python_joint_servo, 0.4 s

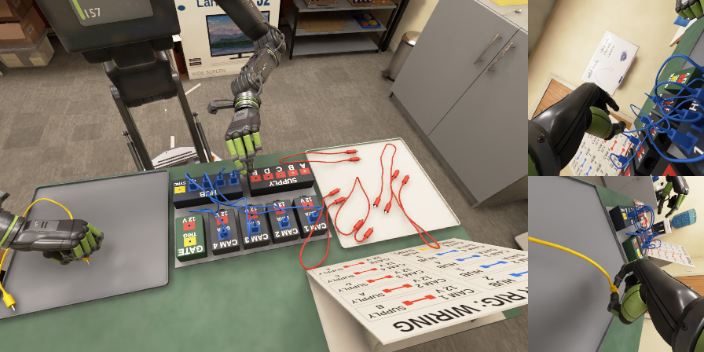R joints 32 44 -35 84 86 -62 -90, 521 -242 49, 40 2 -91, -4 100 1, 2, tips 18 33 107, 21 55 110, 7 45 63, -10 42 56, -22 42 51. L joints 10 41 -31 118 -4 -25 18, 519 148 160, 76 -6 -65, -49 60 -63, 12, tips 15 -27 124, 15 -66 125, 6 -43 74, -10 -41 66, -21 -39 59. Torso joints 433. Base. Camera 828 14 625, -49 29 -82, 44 90 5
right.servo_j([0.556, 0.774, -0.615, 1.459, 1.496, -1.080, -1.563])
right.gripper.move(0.002)
right.move_thumb(0.018, 0.033, 0.107)
right.move_index(0.021, 0.055, 0.110)
right.move_middle(0.007, 0.045, 0.063)
right.move_ring(-0.010, 0.042, 0.056)
right.move_little(-0.022, 0.042, 0.051)
left.servo_j([0.171, 0.712, -0.548, 2.056, -0.062, -0.436, 0.322])
left.gripper.move(0.012)
left.move_thumb(0.015, -0.027, 0.124)
left.move_index(0.015, -0.066, 0.125)
left.move_middle(0.006, -0.043, 0.074)
left.move_ring(-0.010, -0.041, 0.066)
left.move_little(-0.021, -0.039, 0.059)
torso.move(0.433)
base.move(0.000, 0.000, 0.000)

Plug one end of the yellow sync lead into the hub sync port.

right.servo_j([0.607, 0.723, -0.665, 1.503, 1.343, -1.090, -1.113])
right.gripper.move(0.000)
right.move_thumb(0.018, 0.042, 0.102)
right.move_index(0.021, 0.043, 0.102)
right.move_ring(-0.010, 0.043, 0.056)
left.servo_j([0.169, 0.722, -0.550, 2.056, -0.063, -0.427, 0.317])
left.gripper.move(0.013)
left.move_middle(0.006, -0.043, 0.075)
left.move_ring(-0.010, -0.041, 0.065)
left.move_little(-0.021, -0.039, 0.058)
